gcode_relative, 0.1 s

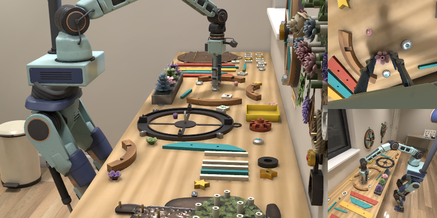R 538 407 828, 0 0 -100, -19 -98 0, 49. Base. Camera 647 -1826 1368, -15 95 -29, 99 15 -3

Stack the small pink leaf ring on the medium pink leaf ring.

G91 G1 X-1.6 Y-1.4 Z15.9 A0.0 B0.0 C0.0 S47.0
